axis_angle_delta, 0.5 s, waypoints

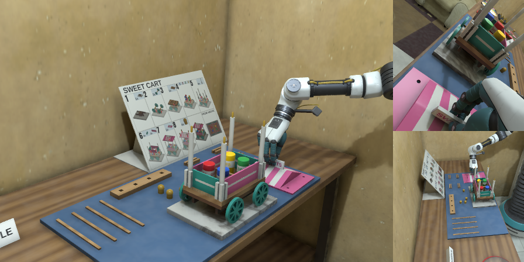R 405 -517 66, 0 0 -100, 78 63 0, 1, tips 15 39 124, 24 54 126, 7 55 125, -10 41 57, -21 41 52. Base. Camera 864 680 617, -16 -93 -34, -99 16 3

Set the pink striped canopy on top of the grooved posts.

position: 2.1 -0.6 7.3; rotation: 0.00 0.00 -1.00 5.3; gripper: 0.0; thumb: 0.2 2.0 -0.8; index: -0.2 -1.1 -0.4; middle: -0.2 -0.9 -0.5; ring: 0.0 0.2 -0.1; little: 0.0 0.1 -0.1
base: 0.0 0.0 0.0
